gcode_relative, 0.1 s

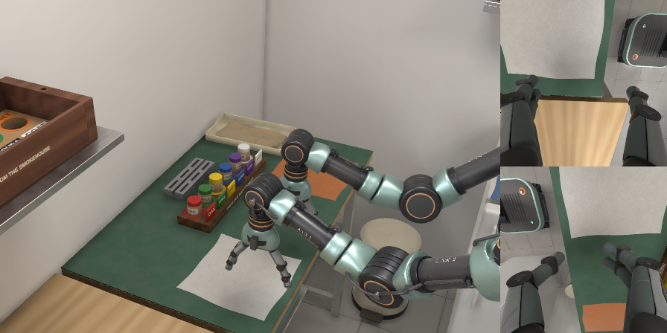R 609 -108 128, 1 -1 -100, 100 -1 1, 56, tips 0 -37 145, 12 36 146, -12 36 147. L 605 107 126, 2 -1 -100, -100 0 -2, 126, tips 0 75 146, 12 -74 146, -12 -74 147. Base. Camera 170 1081 1106, 36 -76 -54, -90 -44 2

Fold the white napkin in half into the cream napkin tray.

T1 G91 G1 X0.3 Y-0.1 Z-0.2
M100 (base) -1.7 1.2 0.1
